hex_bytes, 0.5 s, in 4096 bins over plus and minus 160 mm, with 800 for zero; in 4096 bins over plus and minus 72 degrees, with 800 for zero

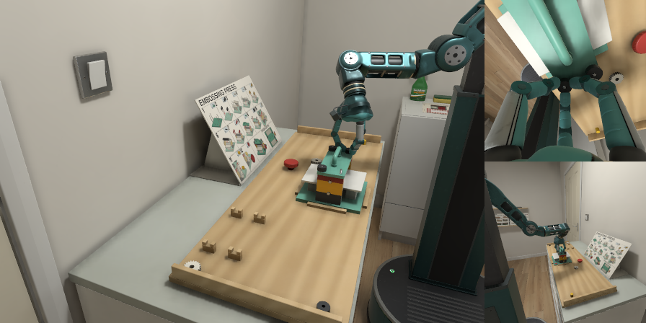R 317 395 948, 1 100 1, -15 0 99, 16, tips 0 -18 151, 14 8 151, -13 8 150. Base. Camera 528, 0 42 91, 100 1 0

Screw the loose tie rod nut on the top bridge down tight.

8017FF7FF7F7805CA2E788008567B57B07CB7998677C0790800800800
